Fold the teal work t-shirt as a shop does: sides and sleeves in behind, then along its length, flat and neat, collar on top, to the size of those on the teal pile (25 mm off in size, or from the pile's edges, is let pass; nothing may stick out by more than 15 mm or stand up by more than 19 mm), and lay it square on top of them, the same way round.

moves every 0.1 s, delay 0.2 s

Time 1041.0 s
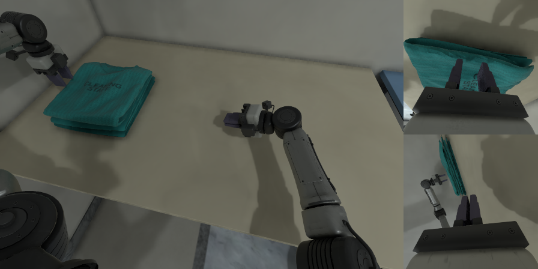C554 R521616348416538540534593484004e559598248 L377608387500600500515500599033e361556307 E549554

L500517500
L500516500
L500510500
hold
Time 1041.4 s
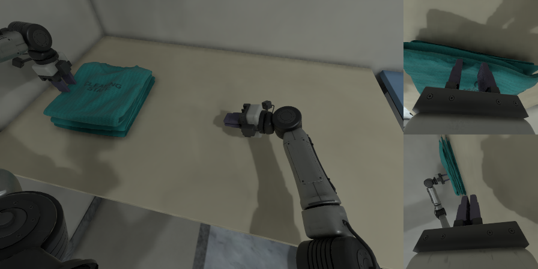C554 R521616348416538540534593484004e559598248 L377615386501600499514501599033e362557307 E549554

hold
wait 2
L500504500
L500506500
L500507499
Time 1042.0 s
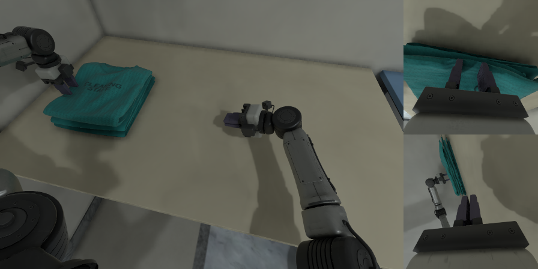C554 R521616348416538540534593484004e559598248 L377617386501600499514500599033e362557307 E549554

L500507499
L500507499
L501508499
hold
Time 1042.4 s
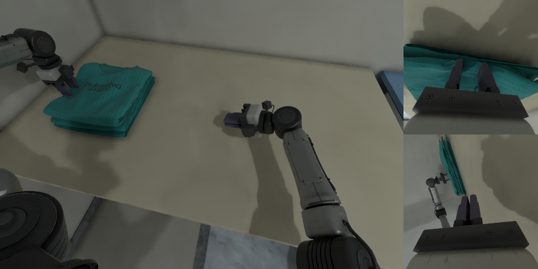C554 R521616348416538540534593484004e559598248 L377618386501600500514500599033e362557307 E549554

hold
L501498500
L501489501
L501484503
L501482506
L502483511500501501500
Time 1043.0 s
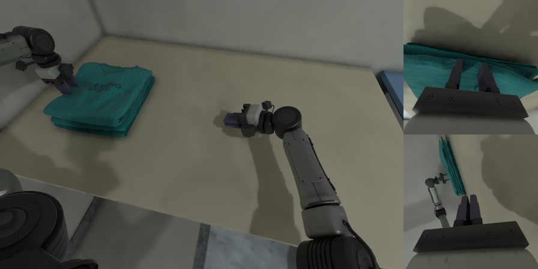C554 R521616348416538540534593484004e559598248 L377616387501600499514500599033e362557308 E549554

L503486516
L504493519
L504498520
L504501521
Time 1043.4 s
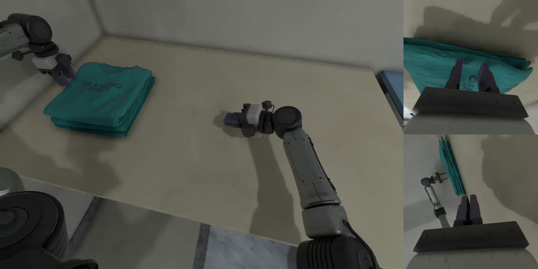C554 R521616348416538540534593484004e559598248 L378610391500600499515501599033e364557311 E549554

L504502522
L504504522
L504507521
L503512515
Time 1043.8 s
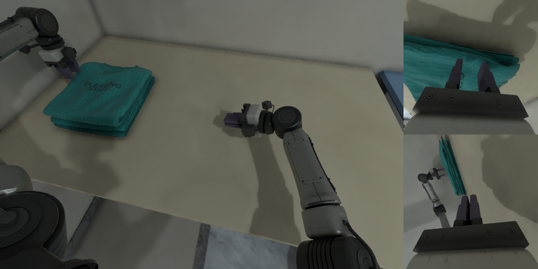C554 R521616348416538540534593484004e559598248 L379609400500600499515501599033e370561319 E549554

L502516508
L500519502
L499520500
L500514500
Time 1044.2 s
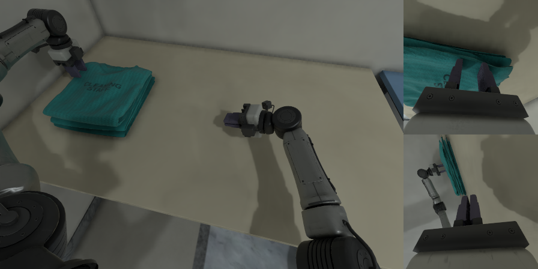C554 R521616348416538540534593484004e559598248 L381614406500600499515501599033e375565325 E549554

hold
hold
hold
L500507498
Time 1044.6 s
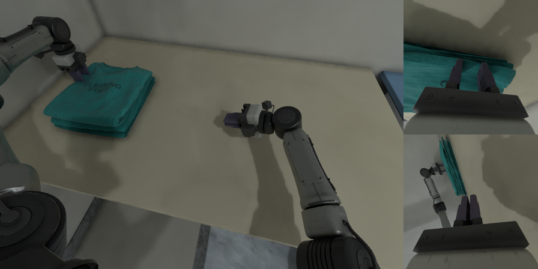C554 R521616348416537540534593484004e559598248 L381618406501600500515500599033e375565324 E549554

L500508498
L501509498
L501510498
L500510498499500502500
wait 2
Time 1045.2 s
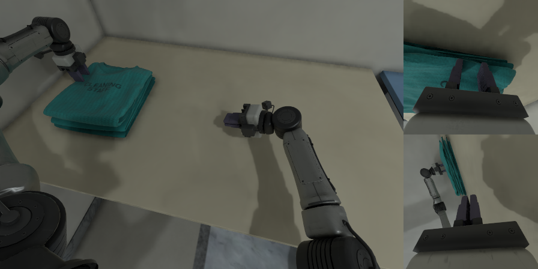C554 R521616348416537540534593484004e559598248 L381618406501600501515499599033e375565324 E549554

hold
L501501499
L501491499498500502490
L501484502
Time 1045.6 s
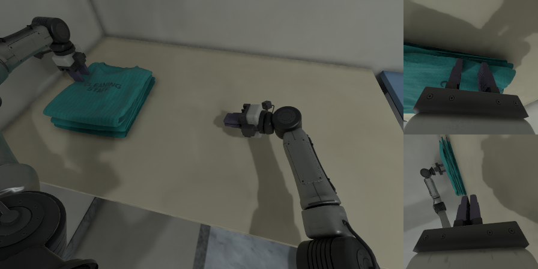C554 R521616348416538540534593484004e559598248 L381618406501600501515499599033e374565324 E549554

L501481506499500501490
L503484512499500501490
L504490517499500501487
L505498520
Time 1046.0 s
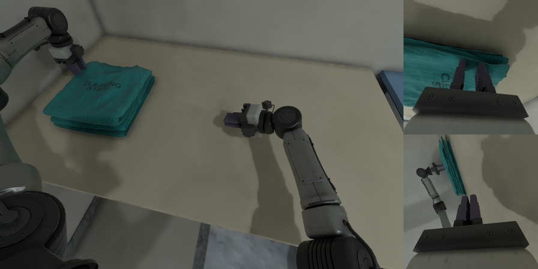C554 R521616348416538540534593484004e559598248 L381611408499600500515501599023e376566326 E549554

L505506519
L504513514
L502518508
L500521503500499500500
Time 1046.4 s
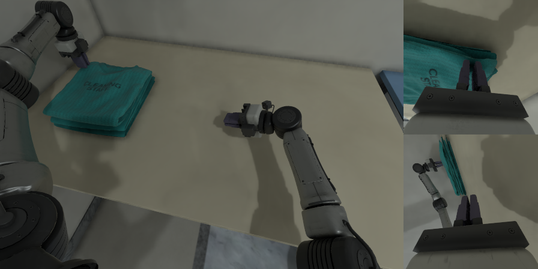C554 R521616348417538540534593484004e559598248 L383611416499600499515502599010e386571334 E549554

L500522501
L500515500500500500500
hold
hold
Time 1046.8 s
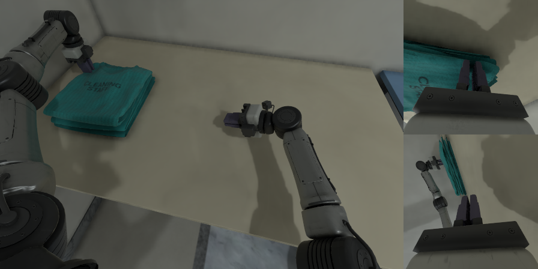C554 R521616348416538540534593484004e559598248 L383618417499600498514502599010e389574336 E549554

hold
hold
L501511499
hold
L501512499
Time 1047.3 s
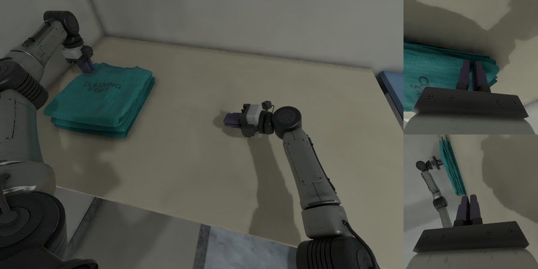C554 R521616348416537540534593484004e559598248 L383618417500600498515502599010e389574336 E549554

hold
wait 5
L501502499
L502492498
L503486497
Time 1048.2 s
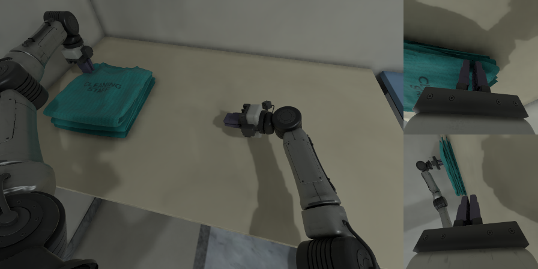C554 R521616348416537540534593484004e559598247 L383618417500600498515502599010e389574336 E549554

L504483496502500501500
L507487492
L510494487502500500500
L509507487501500500500
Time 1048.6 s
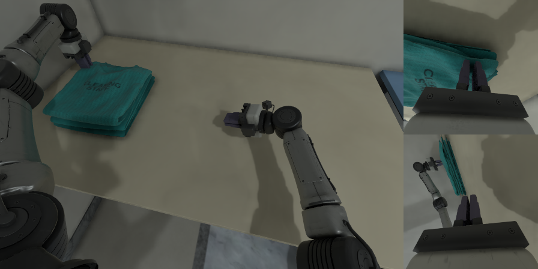C554 R521616348416538540534593484004e559598248 L385612416499600499515501599010e387572335 E549554

L506518492
L503523498
L501521500
L500515500
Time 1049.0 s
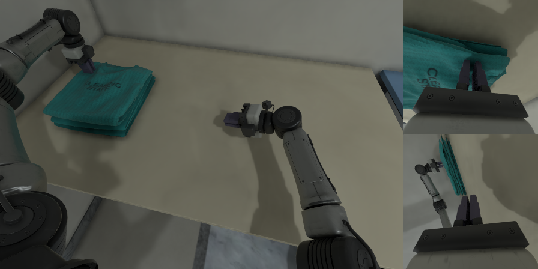C554 R521616348416538540534593484004e559598248 L388616412498600501515500599010e381569330 E549554

hold
hold
hold
hold
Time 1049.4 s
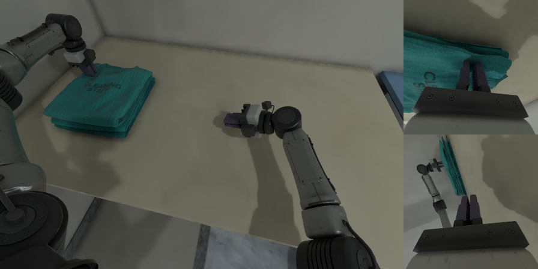C554 R521616348416537540534593484004e559598248 L388618412499600501514499599010e380569329 E549554

L502513498
hold
L501514499
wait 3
L501513498
hold
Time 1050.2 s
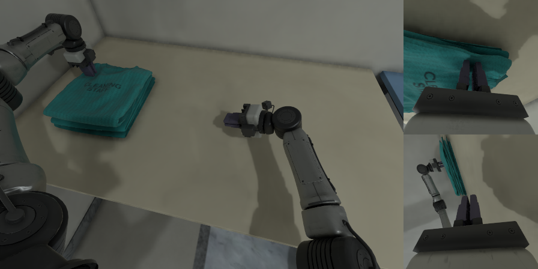C554 R521616348416537540534593484004e559598248 L388618412499600501514499599010e380569329 E549554

hold
L501510498
L501506498
L502500498
L502493498499501500510
L501486497
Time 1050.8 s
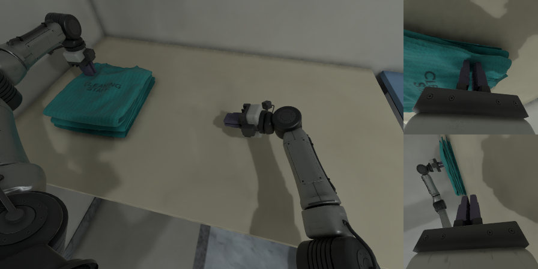C554 R521616348416538540534593484004e559598248 L388617412499600501515499599010e380568329 E549554

L500480497499500500532
L500476497
L501476496500500500540
L501477495500500500534
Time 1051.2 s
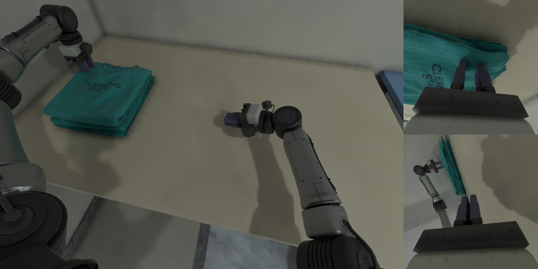C554 R521616348416538540534593484004e559598248 L388611411499600500515501599027e380568330 E549554

L501478494500500500540
L501480494500500500533
L500483494500500500532
L500487495
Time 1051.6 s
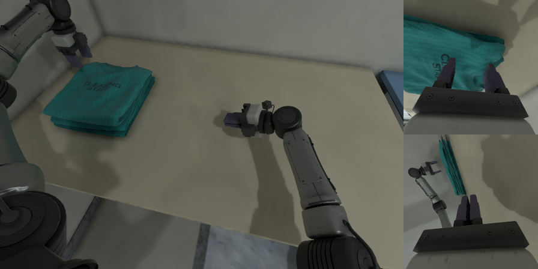C554 R521616348416538540534593484004e559598248 L388601408499600500515500599063e379566328 E549554

L501491497
L501496498
hold
hold
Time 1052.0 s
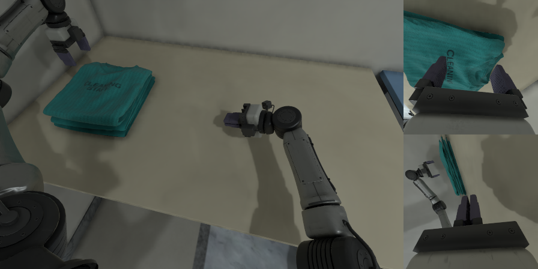C554 R521616348416538540534593484004e559598248 L389596407499600500515500599090e378565327 E549554

hold
L503501499500500500492
L506503498500500500476
L510505496
L513508494500500499460
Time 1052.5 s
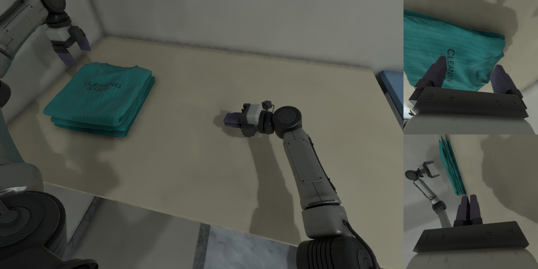C554 R521616348416538540534593484004e559598248 L389596406499600500515500599090e377565327 E549554

L516510493500500499460
L517512493500500499460
L517513493500500499460
L516514493500500500460
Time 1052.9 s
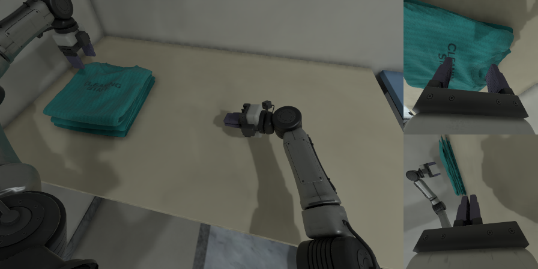C554 R521616348416538540534593484004e559598248 L395600404500600500515500599065e376564325 E549554

L513514494500500500463
L511513495500500500467
L508510496
L506507498
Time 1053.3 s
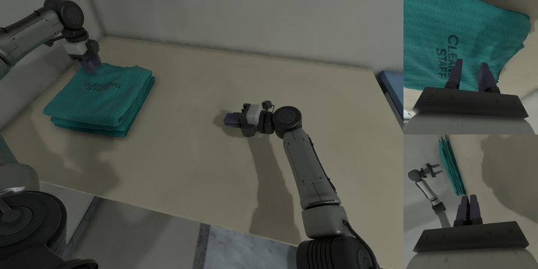C554 R521616348416538540534593484004e559598248 L401605401500600500515500599029e374563324 E549554

L503504499
hold
hold
hold
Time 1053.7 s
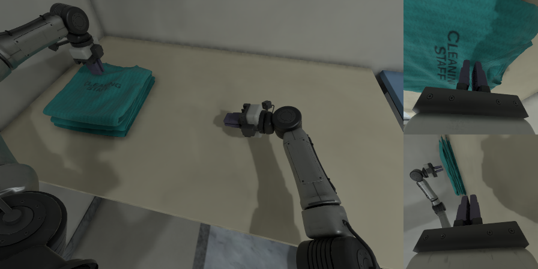C554 R521616348416538540534593484004e559598248 L403608400500600500515500599009e374563324 E549554

L501506499
L503512499
L503516499
L501516499
L500516500
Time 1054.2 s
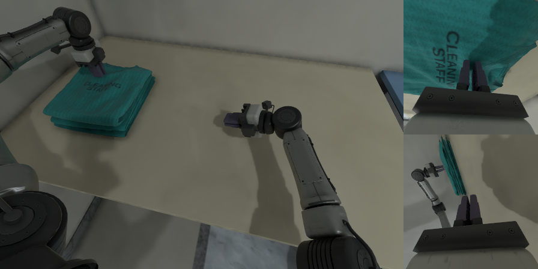C554 R521616348416538540534593484004e559598248 L404611400500600500515500599009e374563324 E549554

L500515500
L500510500
hold
hold
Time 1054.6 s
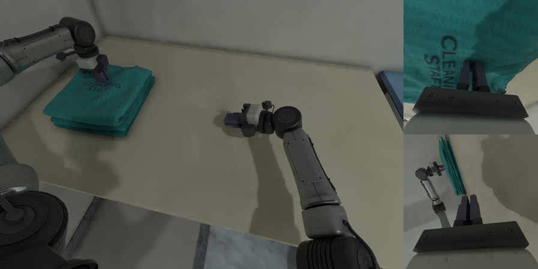C554 R521616348416538540534593484004e559598248 L404617400500600500515500599009e374563324 E549554

hold
L500504499
L500506499
L500509499
L500510499
L500511499499500500500
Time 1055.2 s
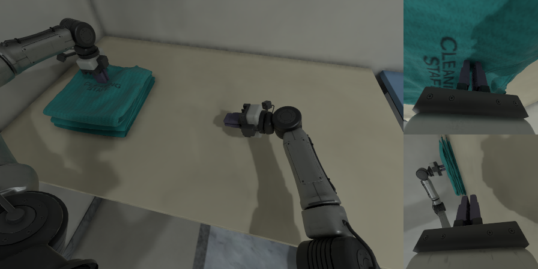C554 R521616348416538540534593484004e559598248 L404618400500600500515500599009e374563324 E549554

hold
L500512499
L500513498
hold
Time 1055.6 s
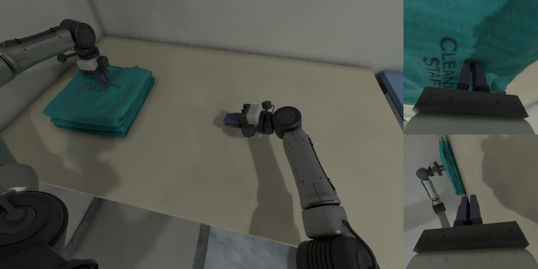C554 R521616348416538540534593484004e559598248 L404618400501600500515499599009e374563324 E549554

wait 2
L501503497
L503493496
L505487494
L507484492
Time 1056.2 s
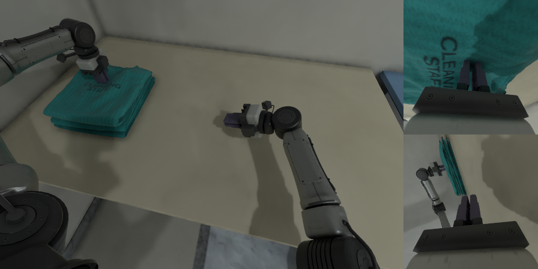C554 R521616348416538540534593484004e559598248 L404617400500600500515500599009e374563324 E549554

L510486490
L514491487
L516497485499500501500
L517501483
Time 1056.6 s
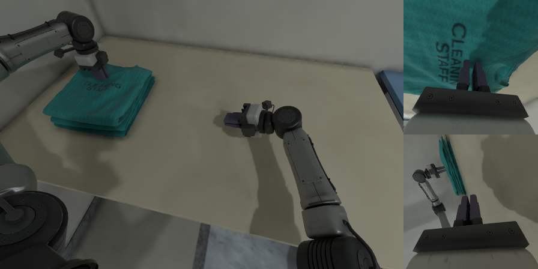C554 R521616348416538540534593484004e559598248 L408612396500600500515500599009e373562323 E549554

L517503483
L516505484
L512510488
L508515492
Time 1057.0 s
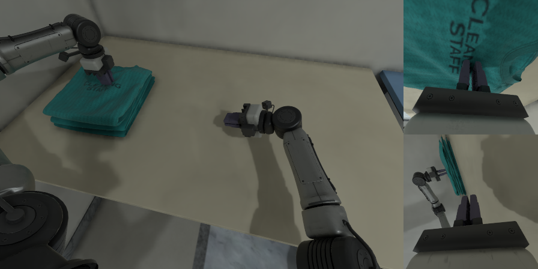C554 R521616348416538540534593484004e559598248 L415612389499600499515501599009e372560321 E549554

L505520496
L502521498
L500515500
hold
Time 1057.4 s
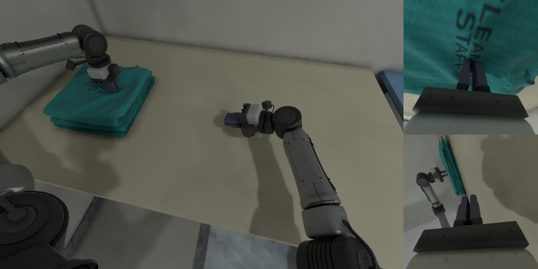C554 R521616348416538540534593484004e559598248 L418618386499600499515501599009e371560321 E549554

L501512498500500500500
hold
hold
hold
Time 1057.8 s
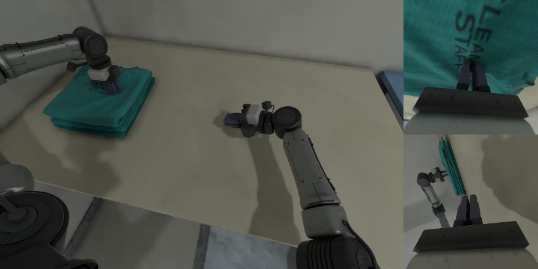C554 R521616348416538540534593484004e559598248 L418618386500600500515500599009e371560320 E549554

hold
L501513498
hold
hold
L501514498
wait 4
L501504499
L501494501
L501487504
L501482509
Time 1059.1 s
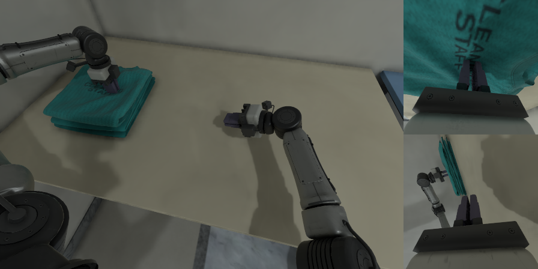C554 R521616348416538540534593484004e559598248 L418618386499600499515501599009e371560320 E549554

L501485516
L502492520
L503499522
L503504522
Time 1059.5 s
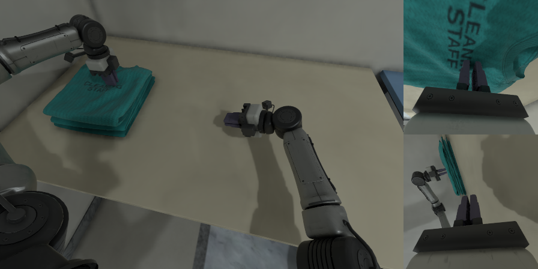C554 R521616348416538540534593484004e559598248 L418612391499600499515501599009e373561322 E549554

L502510518
L501516513
L500521506
L500523502
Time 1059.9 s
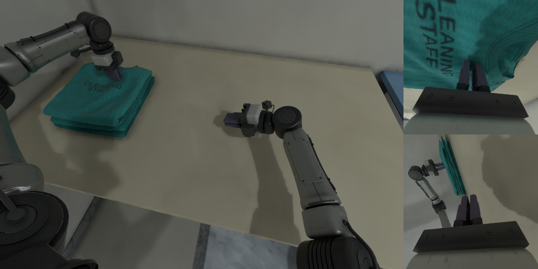C554 R521616348416538540534593484004e559598248 L419614399500600499515501599009e378566328 E549554

L500516500
hold
hold
hold
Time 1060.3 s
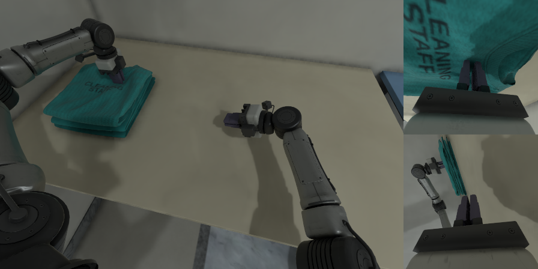C554 R521616348416537540534593484004e559598248 L419618400500600500515500599009e380567329 E549554

hold
hold
hold
hold
L500513499
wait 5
L500502499
L501493500
L504488502
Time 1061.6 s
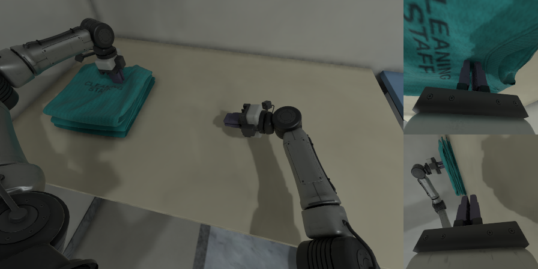C554 R521616348416538540534593484004e559598248 L419618400500600500515500599009e379567329 E549554

L508486505
L513489508
L517494510
L515505508
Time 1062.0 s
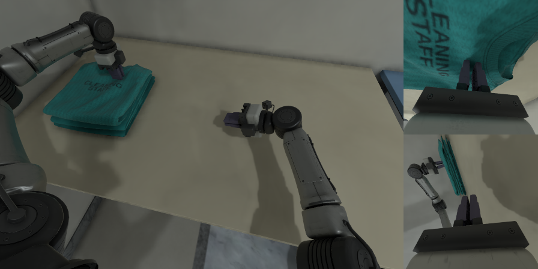C554 R521616348416538540534593484004e559598248 L421614401499600499515501599009e381568330 E549554

L510516505
L504523502
L501522501
L500515500
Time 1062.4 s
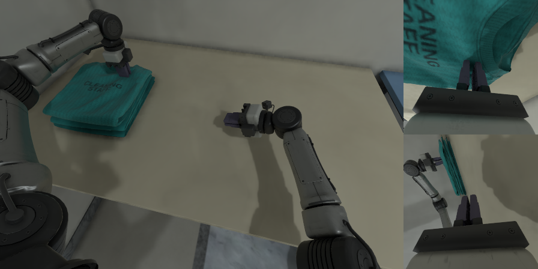C554 R521616348416538540534593484004e559598248 L426615404499600499515501599009e386572334 E549554

hold
hold
L500513499
hold
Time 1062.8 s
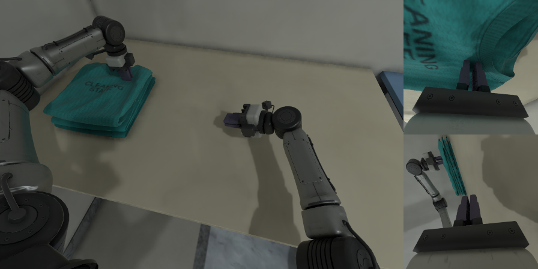C554 R521616348416538540534593484004e559598248 L427618405500600499515501599009e386572334 E549554

hold
hold
L500514499
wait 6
L501503499
L502494499
L505489500
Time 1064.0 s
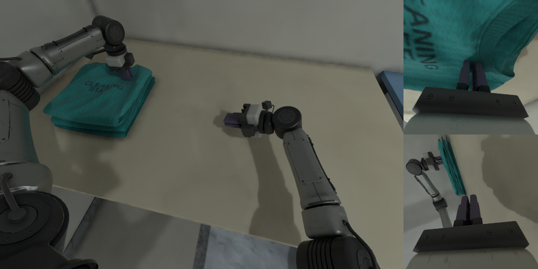C554 R521616348416538540534593484004e559598248 L426618405500600499515501599009e386572334 E549554

L509486501501500500500
L515489501
L518495501501500500500
L516506501
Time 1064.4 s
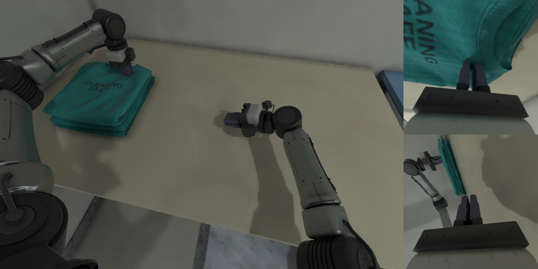C554 R521616348416538540534593484004e559598248 L429613405500600500515500599009e387573335 E549554

L510516500
L504522500
L502522500
L501515500
